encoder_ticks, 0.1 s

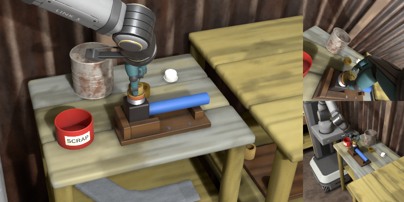R joints 11 13 5 108 43 52 -94, 471 60 115, 0 0 -100, 46 89 0, 13, tips 13 21 104, 14 57 105, 6 36 59. Torso joints 340. Base. Camera 214 -709 666, 29 76 -59, 94 -35 1
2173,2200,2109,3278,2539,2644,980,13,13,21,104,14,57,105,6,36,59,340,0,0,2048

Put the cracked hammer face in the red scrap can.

2172,2194,2108,3274,2534,2652,989,0,15,40,98,16,37,98,5,36,58,340,0,0,2048
